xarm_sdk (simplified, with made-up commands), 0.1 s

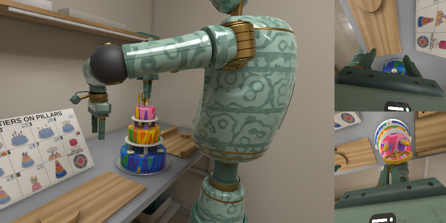R 379 -67 1154, 0 0 -100, -27 -96 0, 8. L 485 168 1031, 1 2 -100, 76 -65 0, 76. Base. Camera 53 824 1292, 24 -95 -21, -96 -26 6
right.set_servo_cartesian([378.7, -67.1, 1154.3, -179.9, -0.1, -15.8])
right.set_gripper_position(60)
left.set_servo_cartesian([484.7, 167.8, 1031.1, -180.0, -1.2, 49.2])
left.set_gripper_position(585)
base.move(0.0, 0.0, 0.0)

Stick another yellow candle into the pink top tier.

right.set_servo_cartesian([378.3, -67.1, 1149.0, -179.9, -0.1, -15.8])
right.set_gripper_position(0)
left.set_servo_cartesian([484.7, 167.7, 1031.1, -179.9, -1.2, 49.2])
base.move(0.0, -0.1, 0.0)
